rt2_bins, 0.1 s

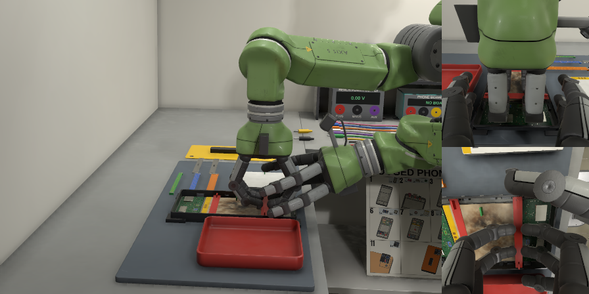R 437 -37 19, 0 0 -100, -100 1 0, 6, tips 19 -6 131, 18 16 131, -18 15 131, -18 -6 131. L 422 -35 52, 94 0 -35, 0 -100 -1, 126, tips 18 74 147, 18 -74 147, -18 -74 147, -18 74 146. Base. Camera 428 1026 379, 7 -97 -24, -100 -8 1

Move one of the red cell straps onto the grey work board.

0 128 128 130 128 128 128 255 128 128 128 128 128 128 128 128 128 128 128 128 128 128 128 128 128 128 0 128 128 128 128 128 128 128 128 128 128 128 128 128 128 128
